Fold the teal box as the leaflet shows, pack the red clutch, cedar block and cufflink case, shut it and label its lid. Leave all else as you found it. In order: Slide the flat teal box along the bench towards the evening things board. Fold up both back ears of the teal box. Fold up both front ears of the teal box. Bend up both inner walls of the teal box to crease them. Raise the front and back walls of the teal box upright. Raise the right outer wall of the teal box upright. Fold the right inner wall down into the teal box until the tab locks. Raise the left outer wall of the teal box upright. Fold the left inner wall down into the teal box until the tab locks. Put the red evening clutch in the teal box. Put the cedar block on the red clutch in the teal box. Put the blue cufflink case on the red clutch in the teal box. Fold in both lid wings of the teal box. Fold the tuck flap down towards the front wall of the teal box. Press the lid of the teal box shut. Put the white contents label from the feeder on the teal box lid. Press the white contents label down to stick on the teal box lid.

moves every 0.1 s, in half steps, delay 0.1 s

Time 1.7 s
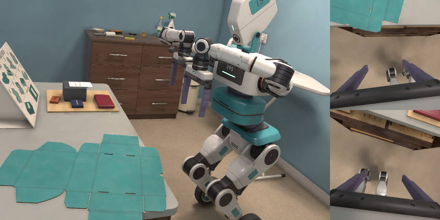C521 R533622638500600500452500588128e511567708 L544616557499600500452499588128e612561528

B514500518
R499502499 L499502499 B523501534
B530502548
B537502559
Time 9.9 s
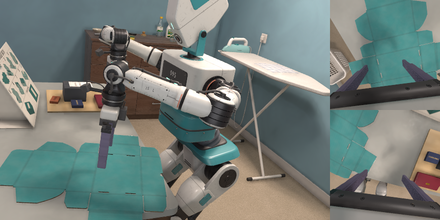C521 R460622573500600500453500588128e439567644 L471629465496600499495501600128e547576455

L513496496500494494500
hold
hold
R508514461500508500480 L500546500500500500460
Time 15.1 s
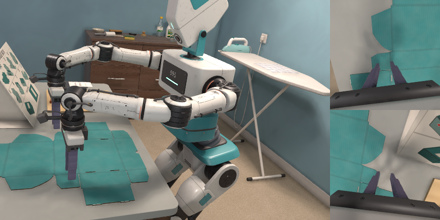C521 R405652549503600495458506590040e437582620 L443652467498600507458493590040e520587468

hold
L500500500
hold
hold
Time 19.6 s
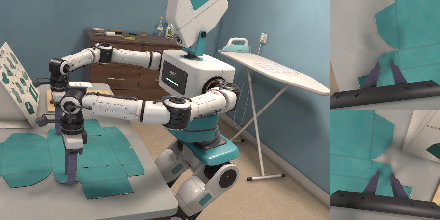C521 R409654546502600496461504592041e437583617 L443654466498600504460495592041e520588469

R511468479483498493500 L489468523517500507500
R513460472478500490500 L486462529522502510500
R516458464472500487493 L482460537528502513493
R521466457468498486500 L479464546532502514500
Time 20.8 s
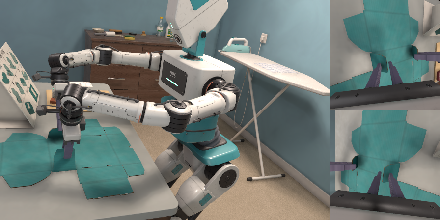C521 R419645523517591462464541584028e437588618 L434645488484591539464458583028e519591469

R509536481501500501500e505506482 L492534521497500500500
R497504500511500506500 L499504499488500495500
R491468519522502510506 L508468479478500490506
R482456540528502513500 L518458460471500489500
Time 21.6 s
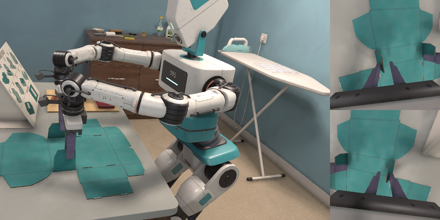C521 R420644530507598483461518590035e439580613 L439643485493598517461481590035e519585469

R580512574507500502503 L607512508494500497500e583500449
R577516576507500502500 L607518506493500495500e583506458
R574518576507500502500 L607518503496500496503e585508463
R574520576506498500500 L606518501496500496500e584506470
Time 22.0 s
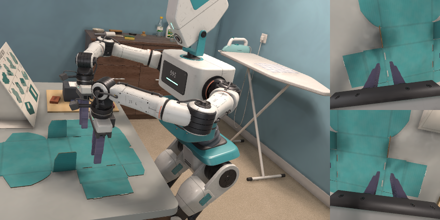C521 R437646546504599488461513591038e436578630 L463646486494599511461487591035e538585457

R572522577507498499500 L606520498496500496504e582506477
R571520579508500500500 L605520500496500496500e582504483
R567518571507500502503 L599520499496500496500
R543512545 L562512500
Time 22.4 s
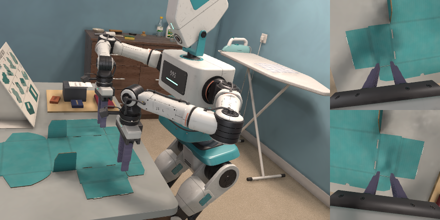C521 R452650563502600493460508591038e436578642 L486650486496600507460492591039e558586451

L521506500
R501504501 L501504501500500497500
hold
hold
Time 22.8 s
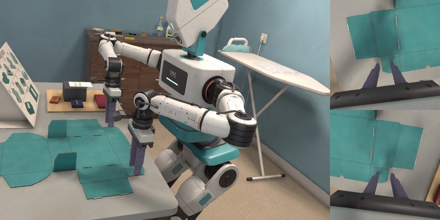C521 R458652569502600494460506592041e437578645 L494652486497600506460494592039e564587451

hold
hold
hold
R501512499 L499512501
R502524496 L497524503
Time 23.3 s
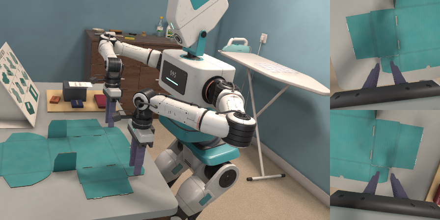C521 R458652569502600494460506592041e437578645 L494652486498600506460494592039e564587451

R502522496 L498522504
R502514496 L498514504
R505506493 L497506508
R505504488 L495504512
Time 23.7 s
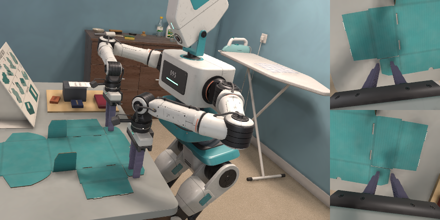C521 R458656568502600494460506592041e436580644 L493656487498600505460494592040e563588451

R508502485 L495504512
R506502486 L495502512
R506496486 L495498515
R506490486 L495490515
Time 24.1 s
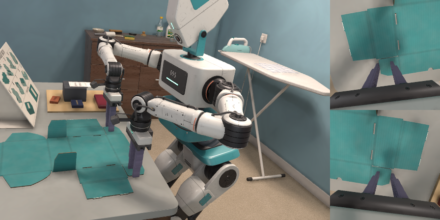C521 R459656568502600496460505592041e436580642 L493656488498600504460495591040e561588451

R506482486496500498497e502486496 L495482512504502502500
R505474485493500498500 L495478515506502503500
R508470482488500495500 L492472518511502506500
R510466478482500492500 L490468522517502507500
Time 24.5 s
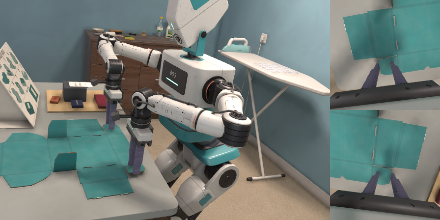C521 R459652567502600496461505592042e436577641 L493652488498600505460495592042e561587451

R511462471477500489500 L487462528523500511500
R516460464472500487492 L484460536529500514492
R519464456467500487500 L481466544533502513500
R524478446464498484491 L477478553535502515486
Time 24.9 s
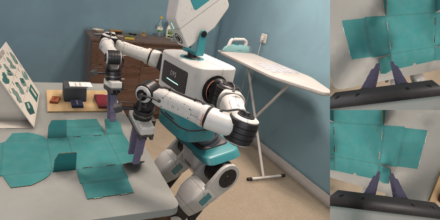C521 R460642563508598482462520590037e437577648 L491642492491598519461479590042e565586451

R526496442467498484500 L474496558533502513500
R526518439474500486500 L474516564529502511500
R526538439485500492500 L473538562518502505500e485516498
R524554443 L476554560e469512501
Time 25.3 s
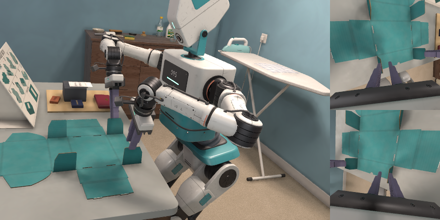C521 R465636552516591461464542584026e437579651 L486636503482591537464459584026e567587450

R519570453 L479570548503500497500
R518542451e494512452 L478546544
R516534470e496510469 L487536533
R508534482500500500500e498510477 L493534519499500501500
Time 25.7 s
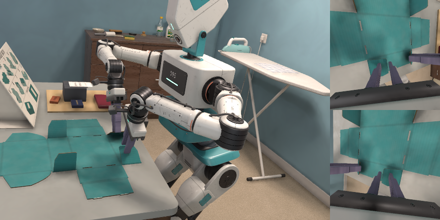C521 R470647542516591462464541584028e435583640 L482648513484591539464458583028e559590451

R499504501511500503500 L500502500488500495500
R491468519522500510506 L508468479478500490506
R482458540528500513500 L516460458471500489500
R472470550528500513500 L516470446471500489500
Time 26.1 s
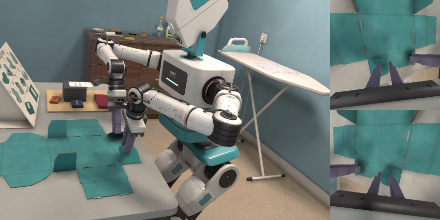C521 R469646543512595472462530588028e436580634 L483646512488595528462469587028e554588452

R445486528519500509500 L482486441481500491500
R416500506512500505505 L448500436489500494505e467488508
R407512514508500503500 L447512424493500495500
R413516535506500503511 L465514413493500498511
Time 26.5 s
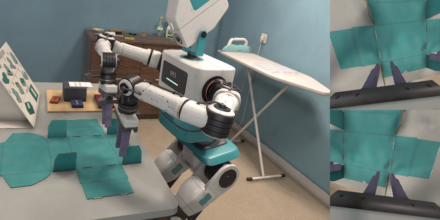C521 R458643548507599485461517591039e436575632 L479644500494599516461483590039e549584453

R423516556506500503500 L488518406493500498500
R430518566507500505510 L502520404492500500510
R435520572507500505500e506500554 L509520403493500498500
R437520573508500503500e507500553 L509518403492500497500
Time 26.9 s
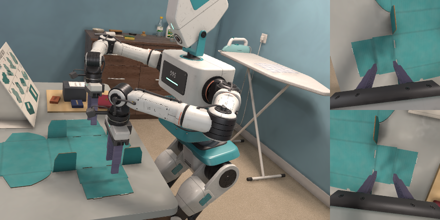C521 R439647561504599490460511591060e436578642 L475648477496599510461489591060e550585453

R435518572508500503500 L509518403492500497500
R441518566507500505500 L509518411493500498500
R465512542 L507514445494500500500
R488506514 L502506482
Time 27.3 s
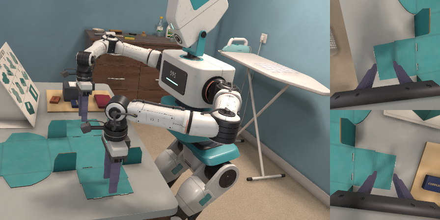C521 R426651576502600494460506592060e438579653 L477651457498600506461494592060e553587452

R499502501
hold
hold
hold
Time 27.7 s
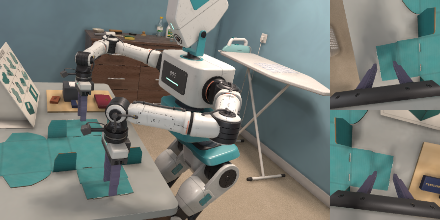C521 R425652577502600495460506592060e438580654 L477652457498600505461495592060e554587452

hold
R500514497 L499514501e496494501
R500526497 L498526504e497502500
R500522497501500499500 L500522503
R500512494 L498512504
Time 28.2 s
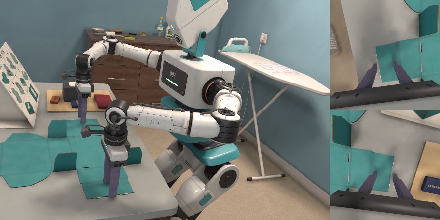C521 R425655577502600495460505592060e438581654 L477655457498600505461495592060e553587452

R503506492 L497506508
R505502488 L494506514
R506502486 L493504517
R505500488 L494502514503500500500
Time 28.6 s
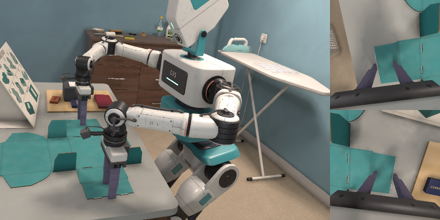C521 R426656575502600496460504592060e437581652 L476656458498600504460496592061e553587452

R505496490 L495498512
R505490490 L495492512
R505482490 L494484511
R506478489 L494480511
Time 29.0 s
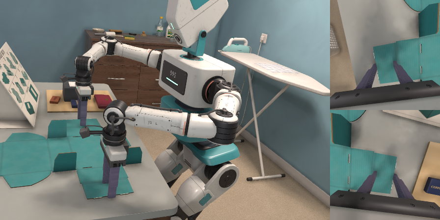C521 R426656575502600497460504592061e437581651 L476656459499600504460496592061e552587452

R505478488 L494478514
R506476486 L493476517
R508472482 L492474518
R509470481 L490472522
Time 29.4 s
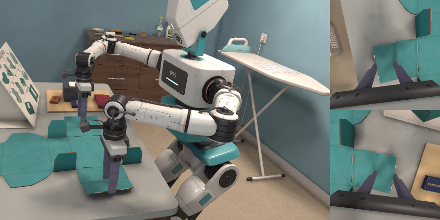C521 R426651574502600497460503592061e437579650 L476651459499600503460496592061e552586453

R511468474492500497500 L489468526508502503500
R513468470488500495500 L486468532512502505500
R516468464483498493500 L482468537515500508500
R519470459479498492500 L481470544519500509500
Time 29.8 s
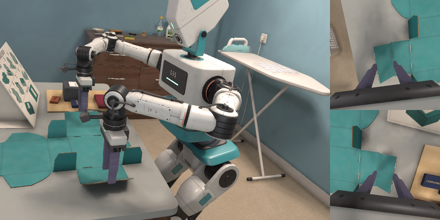C521 R427643571502600495461506592061e437577649 L475644462498600506460494591061e551584453

R522474450477500489500 L478476550525502510500
R524482446475500487500 L474484555525502510500e503500500
R526496442474500489500e499510499 L474498558525502510500
R526510442477500489500 L473510559525502510500
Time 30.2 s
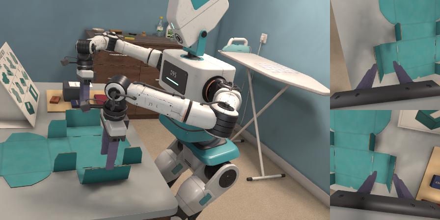C521 R431637564507598483461519590060e437577649 L471637470492598517461481590060e550582453

R523526447481498491500 L476528554524500508500
R519542456485498492500 L479542546517500507500
R514556468492500494500 L486556532510500502500
R511542474496500498530 L487542525504500502530
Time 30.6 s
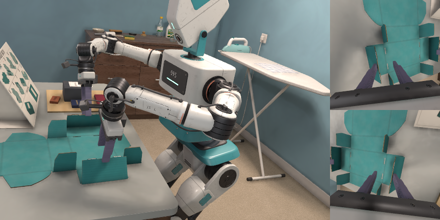C521 R436639551514594468463535586060e437580647 L466639482486594532462465586060e549586453

R503512494511500506500 L498514507489500497500
R495492510526500511540 L506492492474502489540
R492494518532500514540 L508494482467500487540
R491512519532500514540 L508512479468500486540
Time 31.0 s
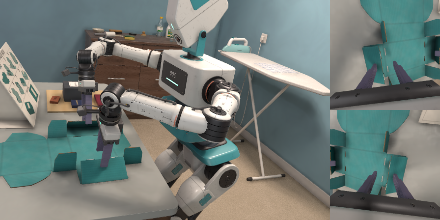C521 R437643549512595473462530588060e436579641 L465644485488595528462470587060e545586454

R494540514525500513540 L505540488477500489536e474492510
R497554503515500508528 L500556497483500493500
R501540499 L500540500
R501518499 L500516500
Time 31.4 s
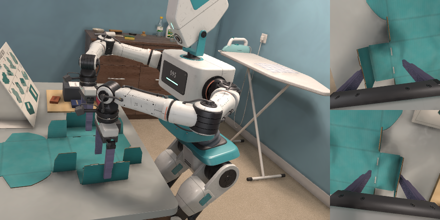C521 R436650552502600495460506592100e436577631 L466650482498600505460494592128e540584456

R501504499
R500500500500500500500
hold
hold
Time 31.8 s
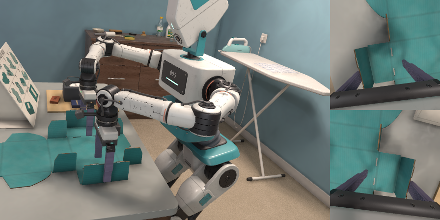C521 R436652552502600495460505592128e436578630 L466652482498600505460495592128e540585456

hold
hold
R503510489 L497510503
R507520481 L495520507
R508518482 L494518511
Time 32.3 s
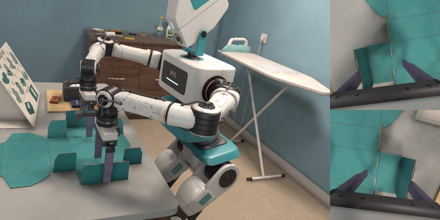C521 R436653551502600495460505592128e436579629 L466653482498600505460494592128e539585457

R506508486 L495508512
R505500490496500498500 L494500511503500500500
R505492490 L495492510507502502500
R505482490488500495500 L497482511511502506500
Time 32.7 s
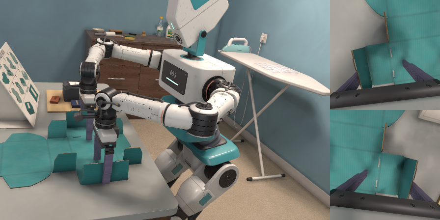C521 R437655549502600496461504592128e436580627 L465655483499600504460496591128e538586457

R506472489483500493500 L497474511515500508500
R506466489478500490500 L495466512522500510500
R506464489472498487500e499500550 L495462512526502511500
R508458488468498486500 L494458514532502514500
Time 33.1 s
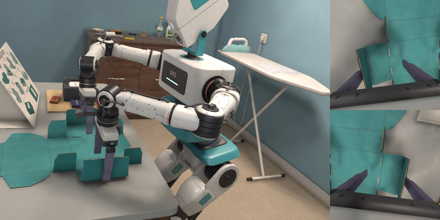C521 R437650549505599487461514591128e436580633 L465650483494599513460486591128e542586455

R508452488464500484500 L493456517536500516500
R509452483461500484500 L492454518537500518500
R511454482461500484500 L492452521537502518500
R513456475464498484500 L489456526536502516500
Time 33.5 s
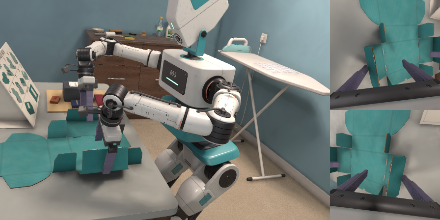C521 R437639548516591462464541584128e436581646 L465639484483591537464459584128e549587453

R516460470467498484500 L486462532535500515500
R518470463472500487500 L484470539528500510500
R519482459482500492500 L482482543519502507500e497502500
R522494453492500494500 L479494548508502503500
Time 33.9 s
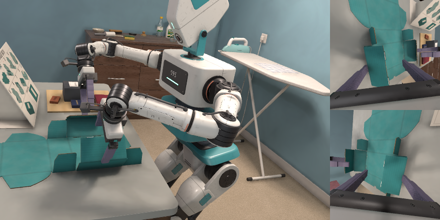C521 R439630544522582447468558575128e437584653 L463629488477582553467443575128e553589452

R521506457500500497500 L481508544501502499500
R505528490510500502500 L495528510492502494500
R490546528519498507500e500492497 L513546472482500492500
R482556546522498510500e501494504 L521556454478500490500
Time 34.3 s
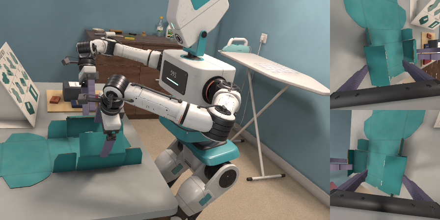C521 R440628540520585452466552578128e436581646 L461628492479585548466448578128e548586453

R480544550523500511500e501490501 L522550450478500490500
R481492544522502515500e504468499 L525518453486500494500
R487438530519502518500 L528486459496502498500
R499420501517502519500 L527474462499510501500
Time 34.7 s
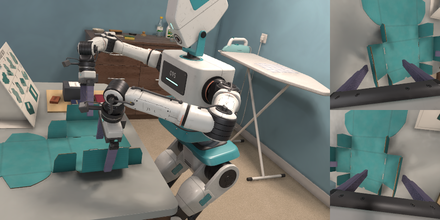C521 R436632551509595471462530587128e437577645 L467637481486593533463464586128e550585453

R508430474519502521500 L525474462497518503500
R521460443519502521500 L519474461493524504500
R530490422516502521500 L518472460491530505500
R530508414516502521500 L518472463491534505500
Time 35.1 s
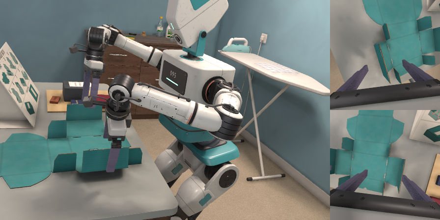C521 R438620545496598483460514591128e439564631 L472631473488594532474466591128e553583452

R530516417515502516500 L520474468491534505494
R530532422508502509500e535494404 L525476477491534505500
R525550432501500504500e525512429 L530476486490532504486
R517568453 L532482503490532504500
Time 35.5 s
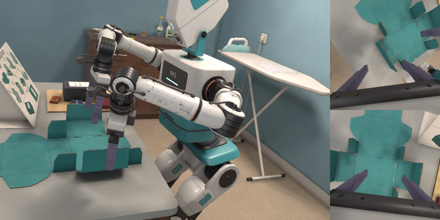C521 R445626525484599494461499592128e446561606 L477625466492596528503472596128e554581452

R510584472 L529490520491534505478
R503590489 L527496533491534505500
R502588496 L522500539491534505492e517494498
R500568500 L519504545491532505500
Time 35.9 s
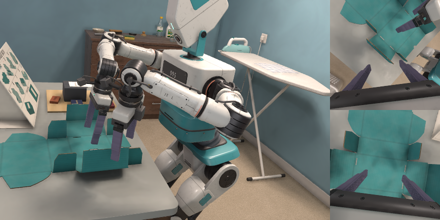C521 R447644520484599494460500592128e447569598 L483623471494597522529480594098e558581452

R501548501 L516504548493532504492
R500538500 L517506549493534504500
R499534501 L517506549493534504494
R500526500 L519508548491534505500
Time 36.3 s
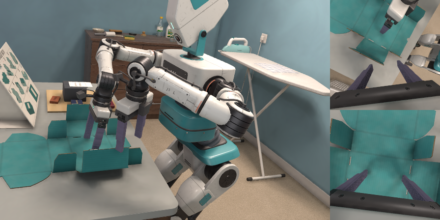C521 R447655520484598493460500592128e446575598 L487624481495598517553488584084e560580451

R500522500 L517512546491534505500
R500524500 L513522545493532504500
L511528542493532504500
L507536534493534504500
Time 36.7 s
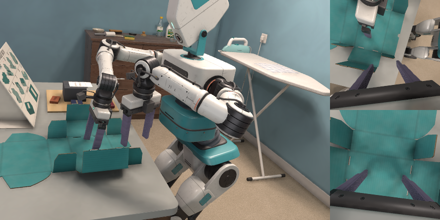C521 R447655520484598493460500592128e446576597 L491627491495599511573496569084e559581451

L503542527493534504500
L499546523493534504500e494506500
L496546517494532505500e497510500
L494548508496522504500
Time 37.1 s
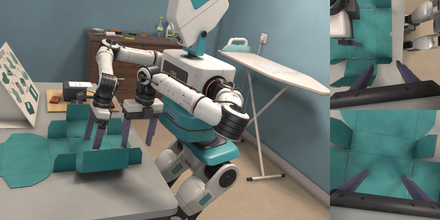C521 R447655520484598493460500592128e446576597 L492636498493600506588503548084e557583452

L494548503497512503500
L496530501499506501500
L499512499
hold
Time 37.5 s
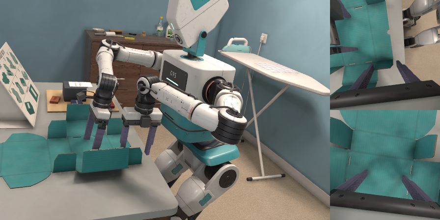C521 R447655520484598493460500592128e446576597 L491644499492600504592506539084e557586452

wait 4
L497502497
hold
hold
hold
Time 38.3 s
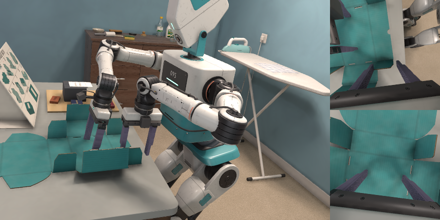C521 R447655520484598493460500592128e446576597 L491644498492600504592506539084e557586452

L486498491
L474492486
L470480484
L467470484
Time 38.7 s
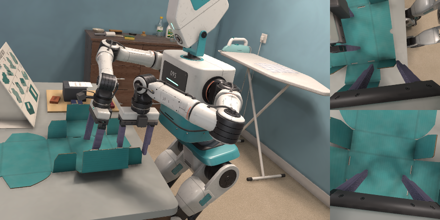C521 R447655520484598493460500592128e446576597 L488643497493600505592505539085e555586452

L454468479
L443468476
L432478470
R501524501 L424494466e458490513
